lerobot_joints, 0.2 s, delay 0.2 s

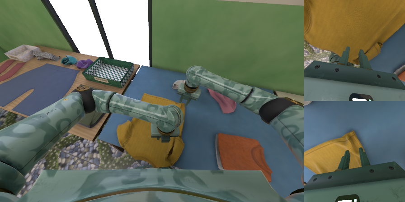R joints 65 36 -72 91 100 -108 -67, 492 -196 861, -2 0 -100, -47 -88 1, 28. L joints 72 3 -97 109 100 -111 -35, 281 -50 868, -1 1 -100, 3 -100 -1, 28. Torso joints 344. Base. Head 0 54. Camera 137 0 1370, 58 0 -81, 0 -100 0
{"right_j1.pos": 64.9, "right_j2.pos": 36.2, "right_j3.pos": -72.1, "right_j4.pos": 90.9, "right_j5.pos": 100.5, "right_j6.pos": -107.9, "right_j7.pos": -66.7, "right_grip.pos": 26, "left_j1.pos": 71.5, "left_j2.pos": 3.0, "left_j3.pos": -97.4, "left_j4.pos": 109.0, "left_j5.pos": 100.0, "left_j6.pos": -110.8, "left_j7.pos": -34.6, "left_grip.pos": 26, "t1.pos": 344.1, "forward.pos": 0.0, "left.pos": 0.0, "turn_left.pos": 0.0, "pan.pos": 0.0, "tilt.pos": 54.4}

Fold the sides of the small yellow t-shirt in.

{"right_j1.pos": 63.1, "right_j2.pos": 34.3, "right_j3.pos": -70.3, "right_j4.pos": 83.3, "right_j5.pos": 96.5, "right_j6.pos": -104.7, "right_j7.pos": -82.7, "right_grip.pos": 23, "left_j1.pos": 66.8, "left_j2.pos": -11.7, "left_j3.pos": -98.0, "left_j4.pos": 92.3, "left_j5.pos": 96.4, "left_j6.pos": -109.8, "left_j7.pos": -52.5, "left_grip.pos": 26, "t1.pos": 344.0, "forward.pos": 0.2, "left.pos": 0.0, "turn_left.pos": 0.0, "pan.pos": 0.0, "tilt.pos": 54.4}
